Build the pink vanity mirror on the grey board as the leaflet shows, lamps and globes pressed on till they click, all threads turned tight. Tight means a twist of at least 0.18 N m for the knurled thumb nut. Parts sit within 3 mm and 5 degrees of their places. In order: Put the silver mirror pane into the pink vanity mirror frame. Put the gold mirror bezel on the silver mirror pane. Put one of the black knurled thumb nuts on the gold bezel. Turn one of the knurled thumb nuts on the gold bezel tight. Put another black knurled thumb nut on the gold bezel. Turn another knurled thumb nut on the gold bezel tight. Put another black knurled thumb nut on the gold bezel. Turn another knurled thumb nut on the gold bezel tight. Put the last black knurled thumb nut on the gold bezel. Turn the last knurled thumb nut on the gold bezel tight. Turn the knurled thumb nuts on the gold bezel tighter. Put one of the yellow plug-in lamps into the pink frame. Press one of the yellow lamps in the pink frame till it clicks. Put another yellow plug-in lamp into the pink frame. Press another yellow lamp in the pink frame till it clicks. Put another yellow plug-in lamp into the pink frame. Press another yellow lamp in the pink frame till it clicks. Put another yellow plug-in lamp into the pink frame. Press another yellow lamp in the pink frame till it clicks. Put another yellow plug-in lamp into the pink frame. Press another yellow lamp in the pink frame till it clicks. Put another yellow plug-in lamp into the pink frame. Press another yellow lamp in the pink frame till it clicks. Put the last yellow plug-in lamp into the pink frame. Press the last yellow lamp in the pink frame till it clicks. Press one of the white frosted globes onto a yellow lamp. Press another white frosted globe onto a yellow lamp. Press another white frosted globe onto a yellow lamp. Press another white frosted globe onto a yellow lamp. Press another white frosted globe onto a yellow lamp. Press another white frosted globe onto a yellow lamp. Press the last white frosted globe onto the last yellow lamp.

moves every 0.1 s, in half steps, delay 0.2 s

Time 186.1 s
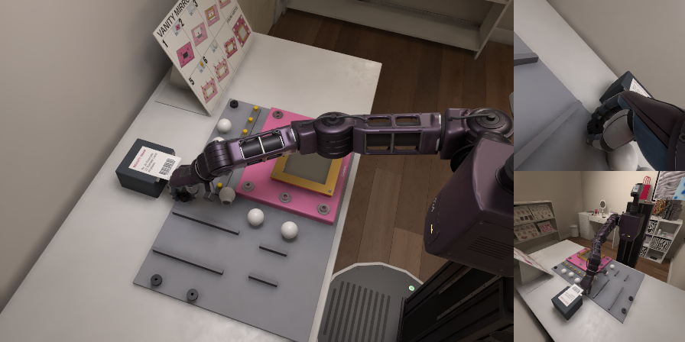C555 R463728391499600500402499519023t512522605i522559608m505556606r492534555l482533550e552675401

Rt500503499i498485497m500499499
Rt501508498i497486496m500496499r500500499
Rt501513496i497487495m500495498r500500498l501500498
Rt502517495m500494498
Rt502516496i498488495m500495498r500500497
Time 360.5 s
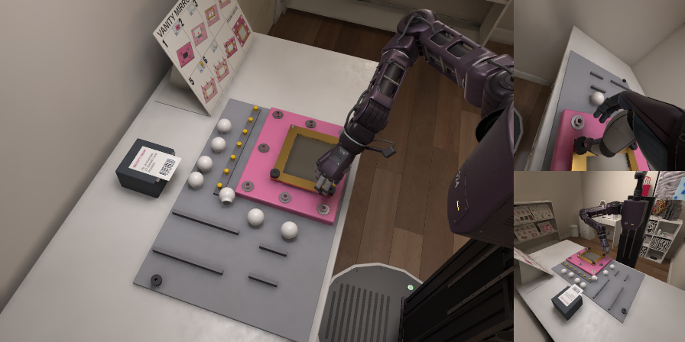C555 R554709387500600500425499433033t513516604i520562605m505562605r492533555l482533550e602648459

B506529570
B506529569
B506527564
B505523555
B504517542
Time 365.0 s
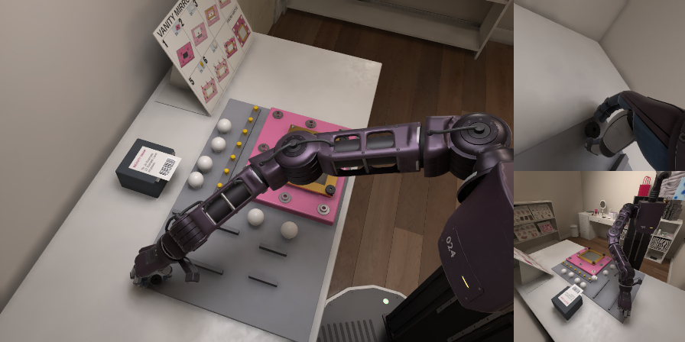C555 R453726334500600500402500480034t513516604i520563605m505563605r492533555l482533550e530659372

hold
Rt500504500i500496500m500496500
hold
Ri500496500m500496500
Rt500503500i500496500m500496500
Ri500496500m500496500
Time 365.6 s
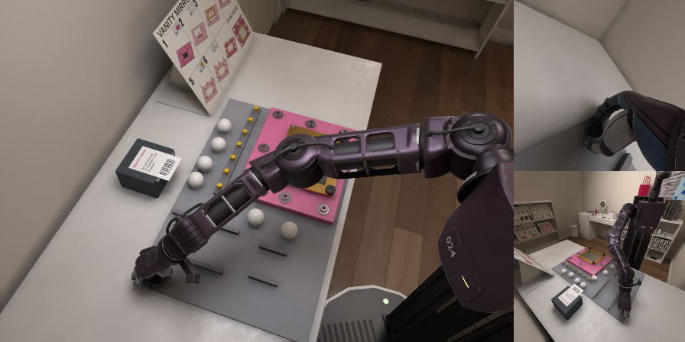C555 R453728334500600500402500480029t513519604i520560605m505560605r492533555l482533550e530660371

Rt500503500i500496500m500496500
R502500498t500503500i500496500m500496500
Rt500498500i500495500m500501500
Rt500501500i499500500m500499500
Rt500506499i499499499m500497499r500501499l500500499
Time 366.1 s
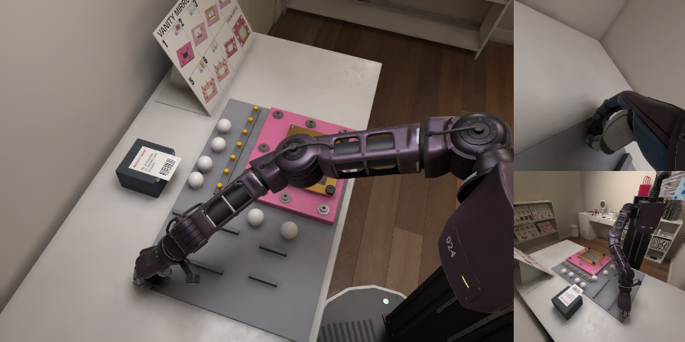C555 R453728334500600500402500480022t513521604i520555605m505556605r492533555l482533550e530660371

Rt501510498i499498499m500496499r500500497l500500498
Rt501508498m500497499
Rl500500498
Rm500496498r500500498l501500498
Rt500507499i499496499r500500498
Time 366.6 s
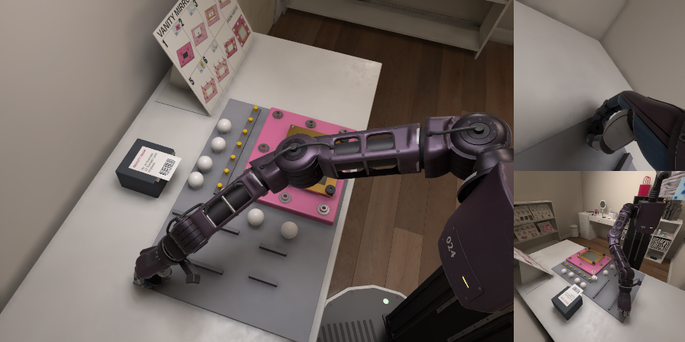C555 R453728334500600500402500480020t513522604i520554605m506555605r492534553l482533548e530660371

Rt500508499r500500498l501500498
Rr500500498l500500498
Rt500509498i500496499r499500498
Rm499496499r499500498l500500498
R502498500t500509498r500501498l500501499
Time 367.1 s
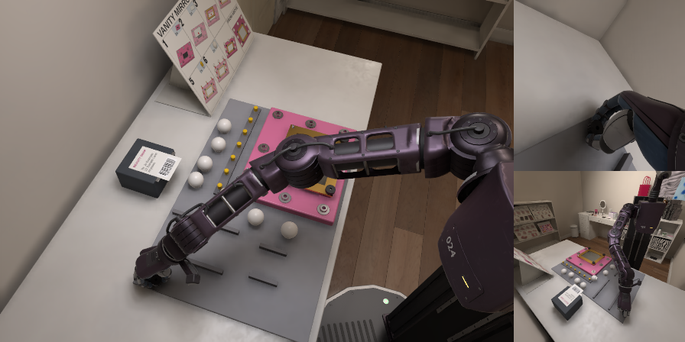C555 R453728334500600500402500480020t513522604i520554605m506555605r492533550l483533545e530660371

Rm500495499l500501499
hold
R502498498
Rt501510497i499495499r499501499l500501499
R502494498
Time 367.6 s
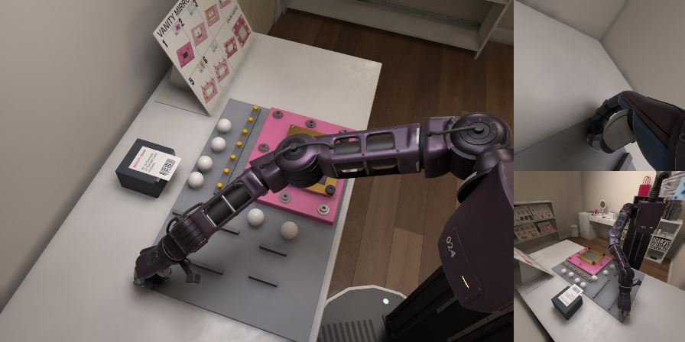C555 R453728335500600500402500480020t513522604i520554605m505555605r492534548l482534544e530660371

R502478498
R502456498m499494498r500501500e494472523
R502432498e492458531
R502416498t501511498
R502426498
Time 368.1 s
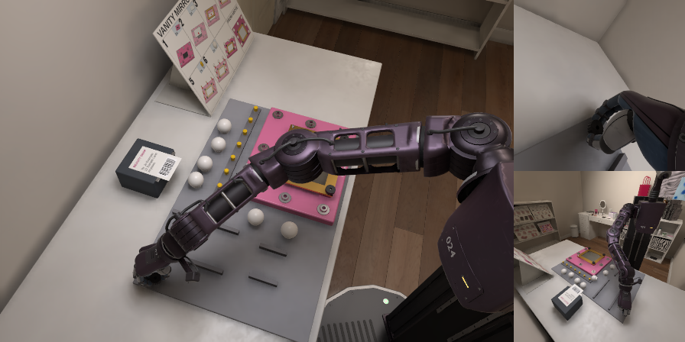C555 R453726334500600500402500480019t513523604i520554605m506555605r491535547l482535543e529658374

R502446498
R502470498
hold
hold
hold
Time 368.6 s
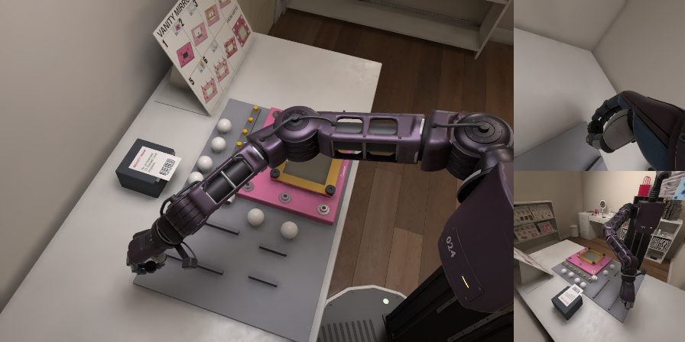C555 R453709335500600500402500480019t513523604i520554605m505555605r492536547l482535543e528649380

B500498496
Rt500511497 B499494485
B497489470
B495483455
B493477442
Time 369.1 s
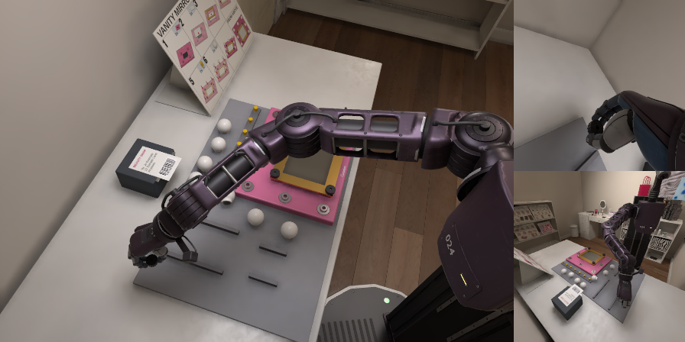C555 R453708341500600500402500483019t513523604i520554605m505555605r492536547l482535543e529649383

B492475434
R502498500 B491473429
B492473429
B492475434
B493478442
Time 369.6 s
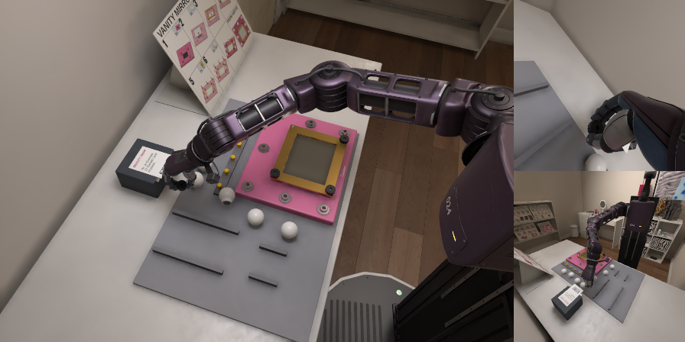C555 R466708393500600500400500506019t513523604i520554605m505555605r492536547l482535543e548649413

B495482453
B497488468
B498494484
hold
hold
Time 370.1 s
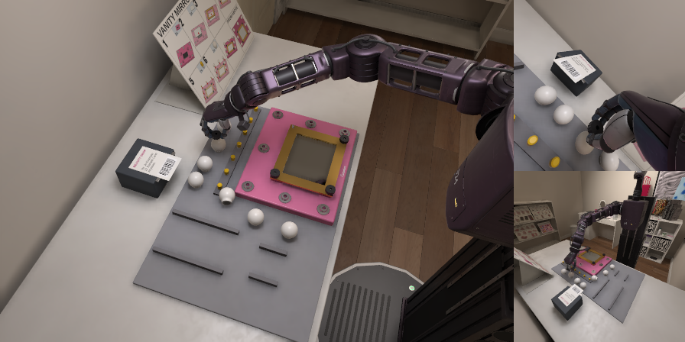C555 R483708429500600500403500523019t513523604i520554605m505555605r492536547l482535543e569649437

hold
Rt499510497
hold
hold
hold
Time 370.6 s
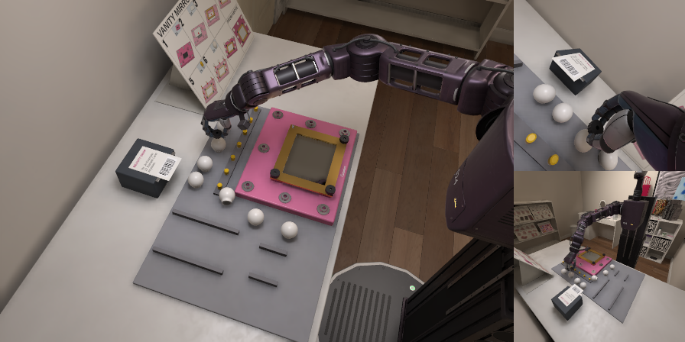C555 R483708429500600500403500523019t512523604i520554605m505555605r492536547l482535543e570649438

R510498500500492500500
R522498504500484500500
R535498511500474500500
R542498514500468500500
R546500515500464500500
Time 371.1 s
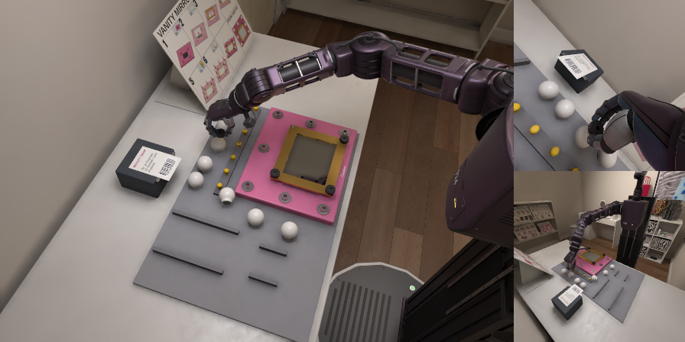C555 R486708429500600500401500515019t511523604i520554605m505555605r492536547l482535543e572649440

R546500513500464500500
R546500513500464500500
R546500515500462500500
R546500515498462500500t502511497
R546498513498462500500
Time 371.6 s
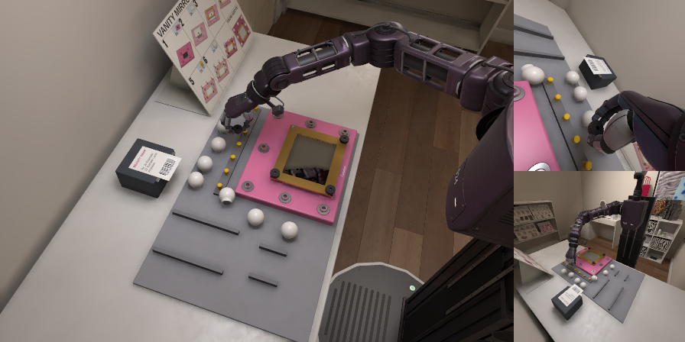C555 R498709434500600501402500483019t511523604i520554605m505555605r492536547l482535543e583649450

R546498513500462500500
R546500515500464498500
R546500515500464498500
R546500513500462500500
R546500513500462500500e524500511
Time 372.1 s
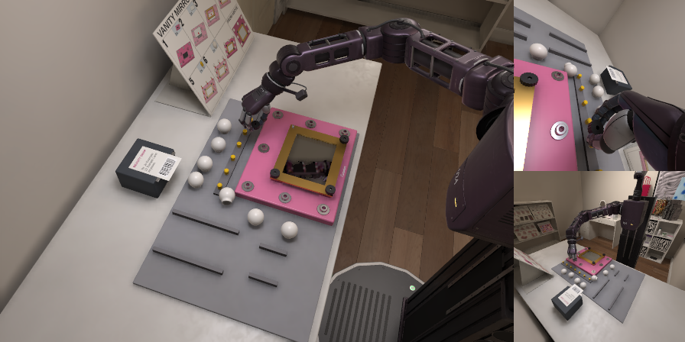C555 R510709438500600500413500451019t512523604i520554605m505555605r492536547l482535543e593650455

R546500515500462500500e522496510
R546498515500464500500
R546498515500464500500
R546500513500462500500
R546500513500462500500
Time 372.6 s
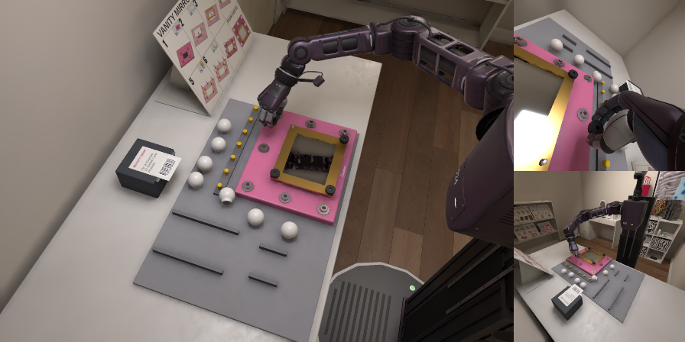C555 R522709442500600500434500424019t512523604i520554605m505555605r492536547l482535543e599650458

R546500513500464498500
R542500514500466498500
R535500511500472500500
R525498507500480500500
R514498503500488498500
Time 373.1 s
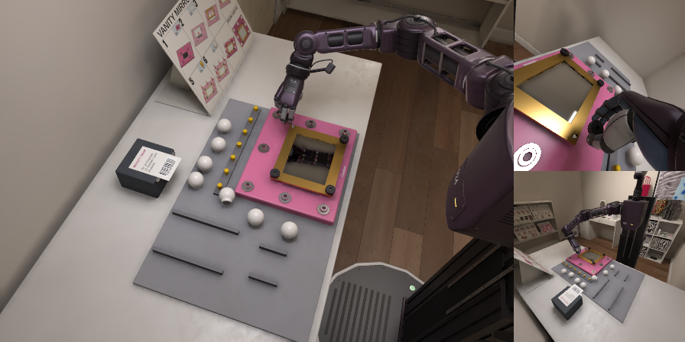C555 R534709446500600500462500407019t512523604i520554605m505555605r492536547l482535543e603650459

hold
hold
hold
hold
R503516496
R505532497
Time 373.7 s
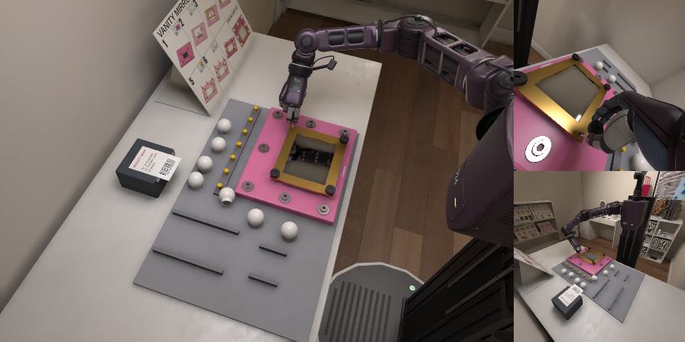C555 R536709447500600500469500405019t512523604i520554605m505555605r492536547l482535543e603650460

R504534499t500510497i499494498
R504524499
R502518498
R500514498
R500508498
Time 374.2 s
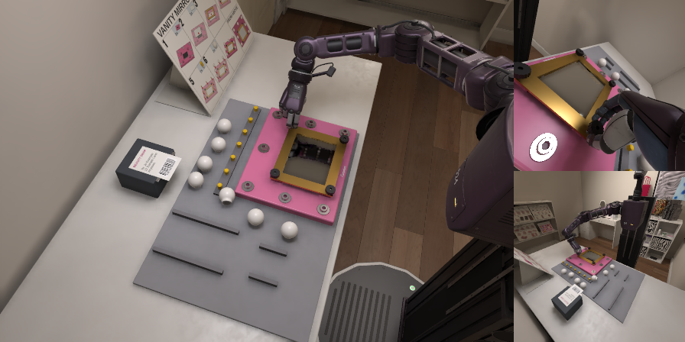C555 R537715447500600500469500405019t512522604i520553605m505555605r492536547l482535543e603653459

hold
hold
R500500498
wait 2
R500502498502544500500e536488515
R498502500502586500500
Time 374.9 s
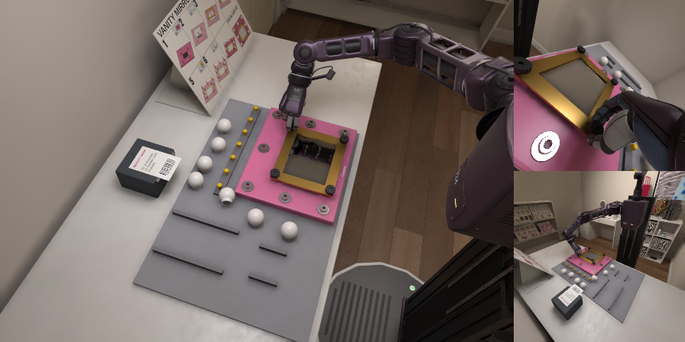C555 R537718447500600500469500405019t512522604i520553605m505555605r492536547l482535543e603654458

R500500500500598502500
R500500500500592500500
R500502500500584500500
R502500500500578502500
R502500498500570502500
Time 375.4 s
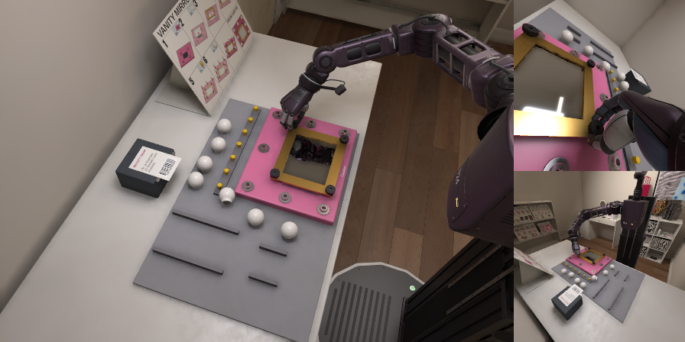C555 R537718447501600501419501442019t512523604i520554605m505555605r492536547l482535543e615650462

R502502498500570500500
R502502498500578500500
R502500498502582500500
R500500500502592500500
R502500500502600500500t503510498m500493497
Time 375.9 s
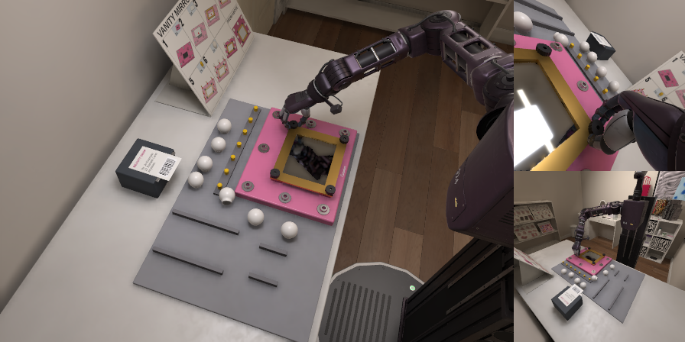C555 R536718447501600500400501506019t511523604i520554605m505555605r492536547l482535543e620650463

R502500498502584500500
R502500498502558500500e468520488
R502500498500542500500
R501500496500536498500e469498494
R501502494500536498500t500506499i499496499m501496499e449460501
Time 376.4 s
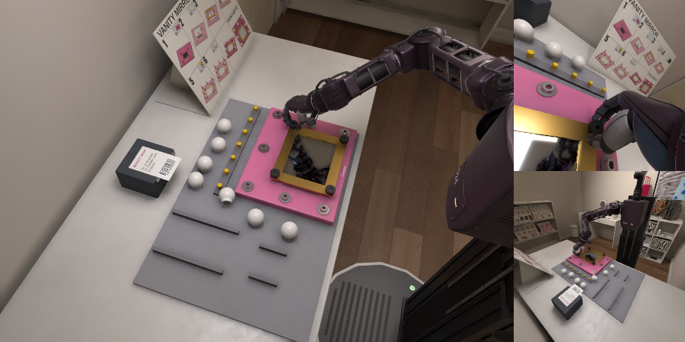C555 R536718447499600500430500572019t513523604i520554605m505555605r492536547l482535543e613658460

R501502494500536498500t500507499i499495499e432424504
R501502494498544498500t501508498i499494498m500494498e420408495
R503500496500554498500t502510498m500493497e408410479
R502500498500560498500t503509498i498493498m499492497e412426467
R502500498500568498500e418440458
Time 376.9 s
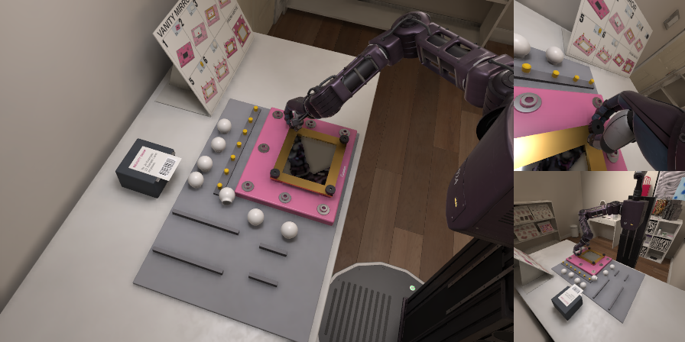C555 R536718447500600500455500589020t512523604i520555605m506556605r492536547l482535543e599646459

R502500498500586498500e415452445
R503500496500584498500e428466448
R501498496500550500500
R501498496500516500500t499510497m500495498
Rt499508498i499494499
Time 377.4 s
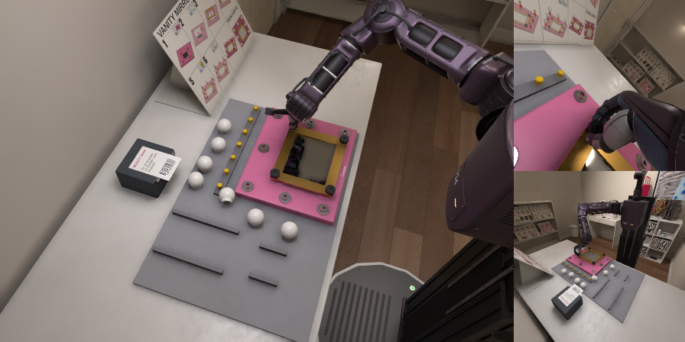C555 R536718447500600500518500598019t514523604i520555605m505554605r492536547l482535543e577631448

Rt499506499i499495499m501496499
Rt500504499i500497499m500498499
Rt500501500i500499500m500499500e496494497
Rt500498500i500502500m499501500
Rt500497500i499503500m500503500
R503500496500492500500t500497500
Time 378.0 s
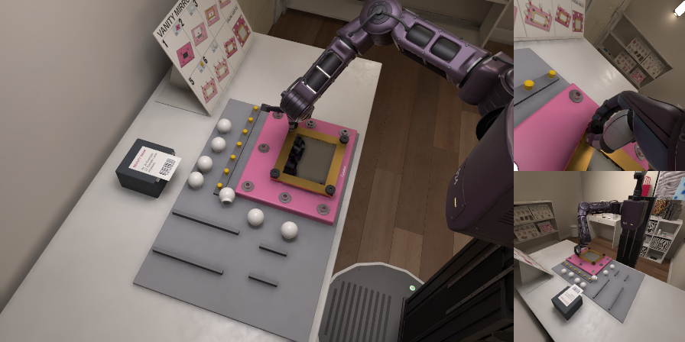C555 R536718447500600500531500595020t513522604i520555605m505555605r492536547l482535543e576631446

R502498498500472500500e507488505
R500496498498454500500
R500494498498446500500i500501500
R500496498498438500500m500501500r500499502l500499502
R500498498498416500500i501501500r500499504l501498502e568512549
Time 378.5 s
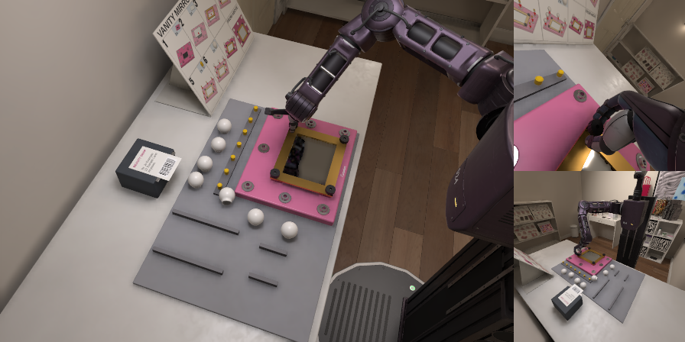C555 R536718447500600499513501599026t513519604i519558605m505558605r492536547l482535543e577628447

R501500496496400499500r500499503l500499504e600534565
R502498498496392501500l500499503
R502498500498390502500r500500502l500500503
R500498498498390500500r500500503
R500498498498394498500
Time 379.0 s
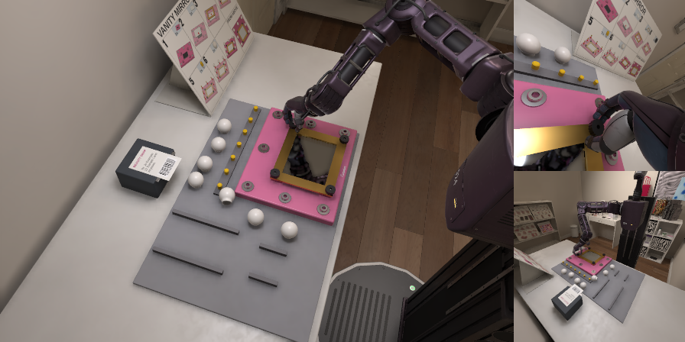C555 R536717447502600497439504579028t513519604i520559605m505559605r492534551l482533546e594631459

R500498500498404498500l500500501
R500498498498412498500r500500502l500500501e515494505
R498498498498430500500l500500501e523518508
R500498500500448502500l500500501
R500498502502460502500e489492496
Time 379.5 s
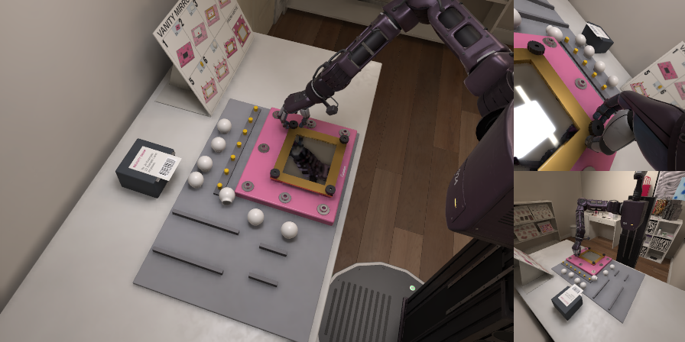C555 R537717447507600500400507500028t513519604i520559605m505559605r492534554l482533549e604627462

R496496501502466500500
R499498496500466498500l501500501
R503500496500464498500
R503500496500452498500e516556503
R501498496500428498500
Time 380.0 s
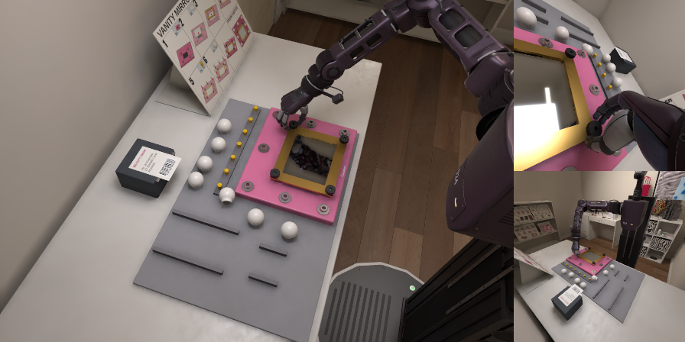C555 R536717447506600503407506463028t513519604i520559605m505559605r492534555l482533550e605630463

R502498498502406498500r500499500
R499498496502396500500
R501500496502390500500
R501500496502388500500e423516463
R503500496504390499500e418502458
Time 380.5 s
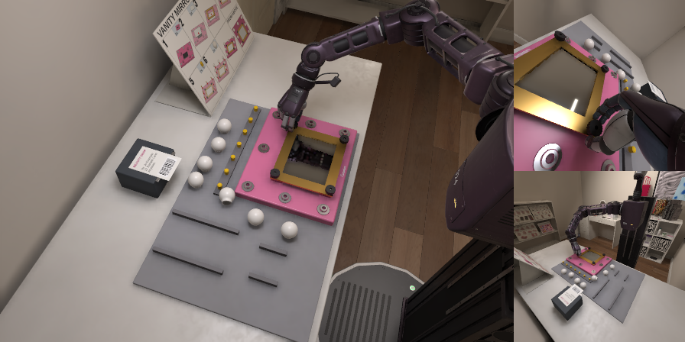C555 R536717447504600507451508413028t513519604i520559605m505559605r492534555l482533550e602642461

R501498496504394499500e417488454
R502498498504406501500e425474457
R502496500504440501500t499500500
R502496500504476499500
hold
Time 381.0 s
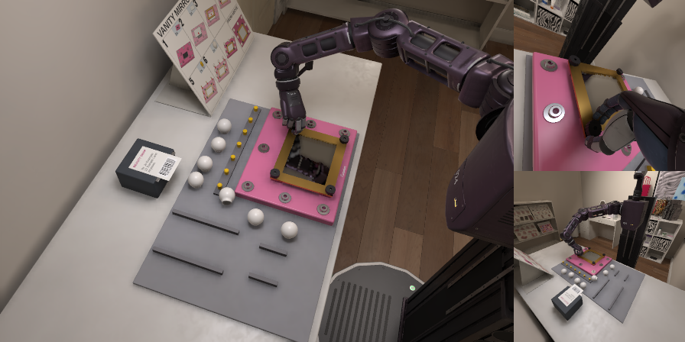C555 R536717447495600507543509410028t513518605i520559605m505559605r492533555l482533550e582642451

R502500500502500500500t500505500i500495500m500495500
hold
Rt500505500i500494500m500495500
R500498498t500499500i500498500m500495500
Rt500502500m500499500
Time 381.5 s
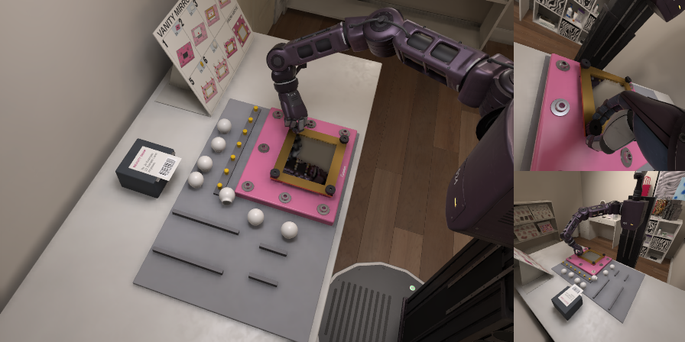C555 R536717447494600508552510415023t512521605i520556606m505556605r492533555l482533550e580641449

Rt501507499i499496499m500498499l500500499
Rt501513497i499494498m500496498r500500498l500500498
Rt501514496i499493497m500495497
Ri499493498r500500497l500500498
Ri499491498m500493498l501500498
R503496496r500500498
Rm500494498r500500498l500500498
R500498498502506500500
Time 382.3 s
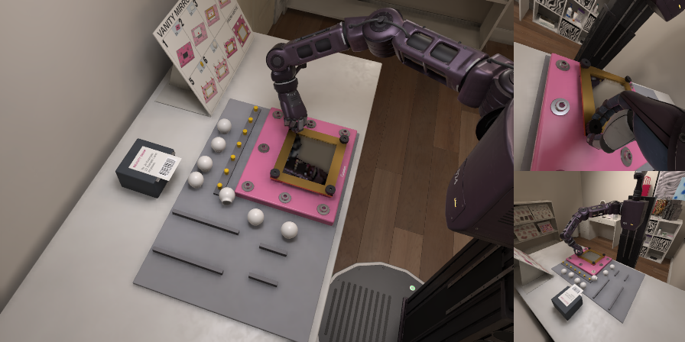C555 R536717447495599508552510415019t512523604i521555606m505554605r492533552l483533547e580641449

R500498498502542500500t502514497r500500498l500500498e517494515
R500498498500580500500
R500500498500598500500r500501498l500501498
R500498498500602500500
R500498498500606502500
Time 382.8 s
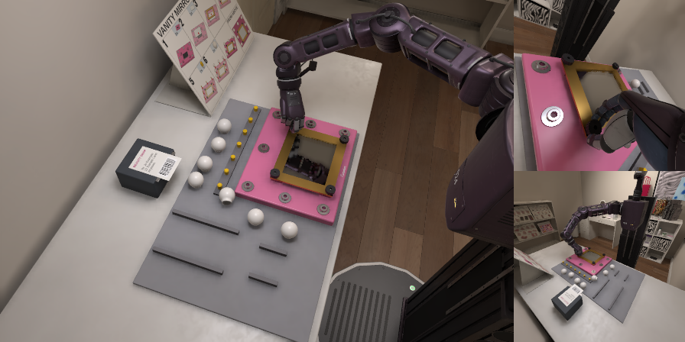C555 R536717447499599510517511402019t511522605i521554606m505553605r492533550l482533545e585640453

R500498498500604502500
R502498498500604500500t504514497i498493498r499501499l500501499
R502498498500602500500e547482519
R503498496500580502500
R503498496500556502500t505514496r500501499
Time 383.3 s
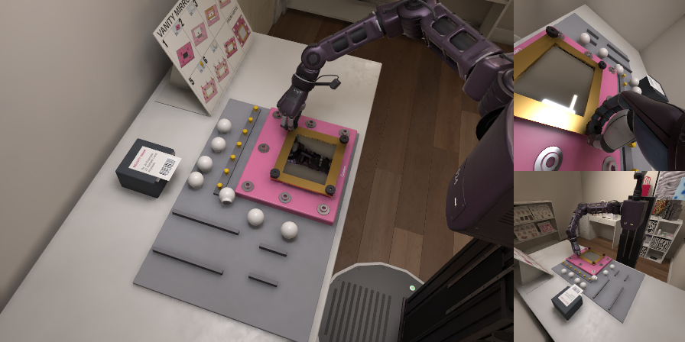C555 R536717447508599508430512429019t511522605i521554606m505554605r492535548l482535543e601635461

R501500496500546500500
R501500496500544500500
R503498494500544500500e485464493
R503498494500544500500e502492500
R503500493500544500500e526528511
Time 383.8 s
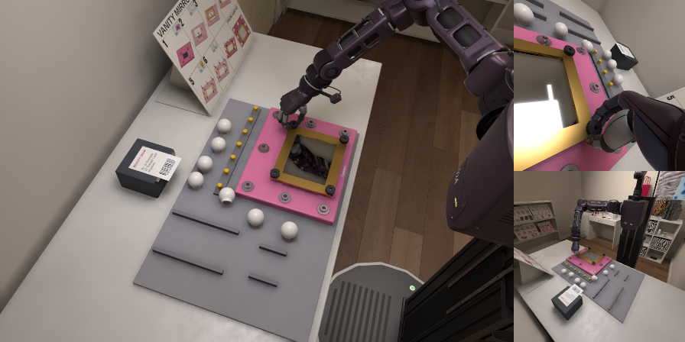C555 R536717448510599503405511472019t512522605i520554606m505554605r492536547l482535543e602628462

R503500494500544500500
R501498496502546500500t506514496r500501500
R501500496502564500500e520542504
R501498496502586500500
R501498496500600500500
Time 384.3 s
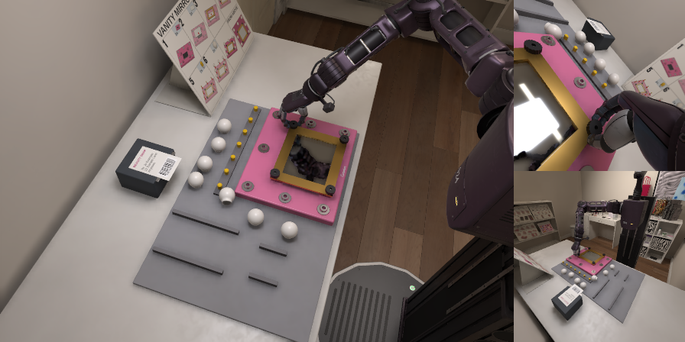C555 R536717448511599498401511513019t511522605i520554606m505554605r492536547l482535543e606631463

R501500494500602500500e462520487
R501498494502604500500e443510479
R501498494502604500500e434506473
R499500494500604498500i498491497e427490468
R501500494500604498500e418470460
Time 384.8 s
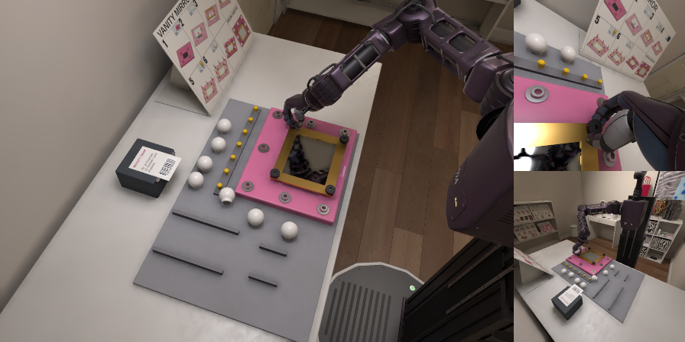C555 R537717448505599491450511586019t513523604i520555606m505554605r492536547l482535543e601639461

R501498494502604498500e411460451
R499498496502604498500e420460450
R499498496500604498500
R499498496500602500500
R499498496500574500500
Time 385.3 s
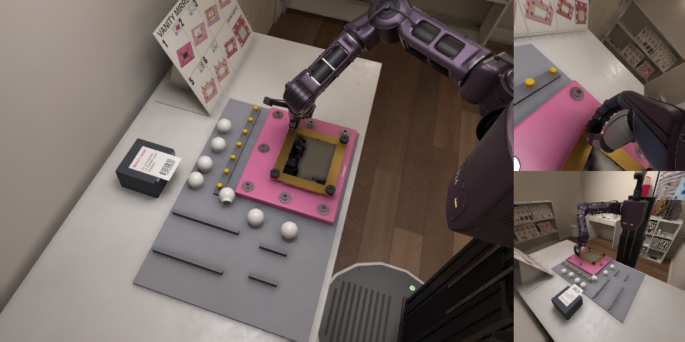C555 R537717447496599490540511591019t513523604i520556606m505554605r492536547l482535543e581632451

R496498497502534500500
hold
R498498498500502500500
hold
hold
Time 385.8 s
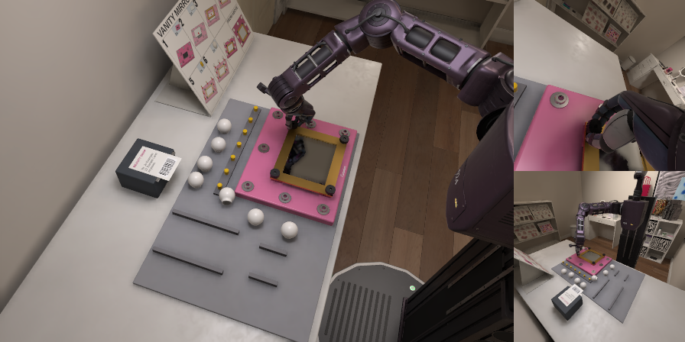C555 R537717447492599493574510566019t514523604i520556606m505554605r492536547l482535543e575632446

R498496498t502511497i499491498m500495499
Rt501505499i500496499m500498499
Rt500499500i500501500m500501500
R498498500500492500500t500497500i499503500m500502500
R498498500500456500500t500496500i499504500m500504500
R498498500500420500500
R500500498500400500500e511460508
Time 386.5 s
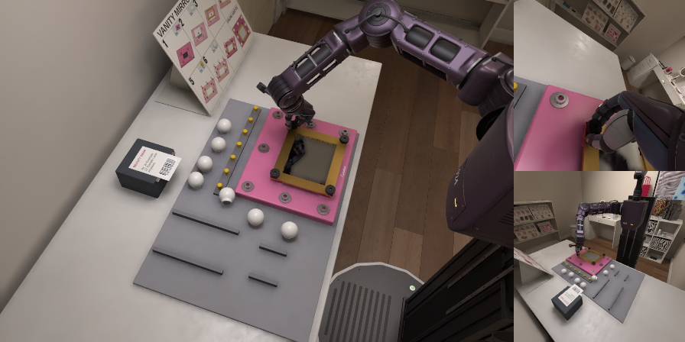C555 R537717447492599493573511567023t513521605i520558606m505556605r492536547l482535543e575632446

R500500498500398500500e529470522
R501498496500396500500r500500501l500500501e554500540
R500500498500398500500r500498503l501498502e577530555
R500498498500398502500r500499502l501498503
R500498498500398502500t500501500
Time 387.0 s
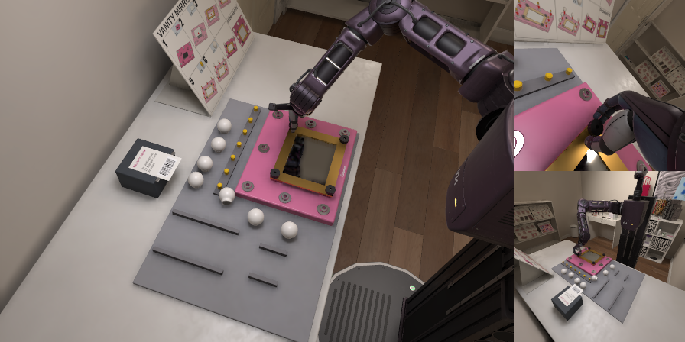C555 R536717447501599489498511599029t513519605i520560606m505559605r492536547l482535543e582627451

R498498498500398502500i500499500r500500502l500499502
R498498498500398502500m500501500
R502500498500398500500
R502500500500400500500t499500500r500500502l500500501
R500498500498416500500l500500501e544526516
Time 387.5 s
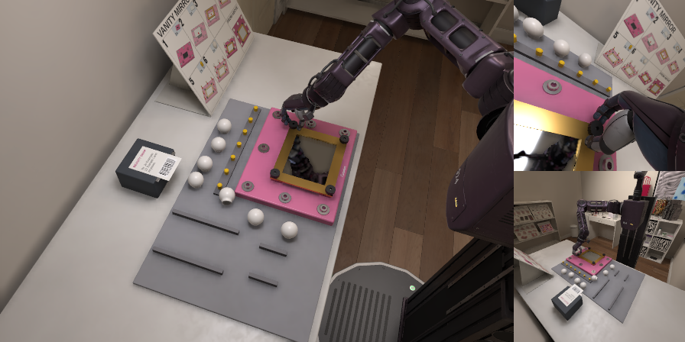C555 R536717447509599494418511556028t513519605i519560606m505559605r492535551l482533546e599629460

R498498498498434500500l500500501
R502500500500440502500r500500502l501500501e519518508
R498496500500442502500l501500501e514520503
R500500500500442500500l500500501e518536503
R500500498500440500500r500500501l500500501
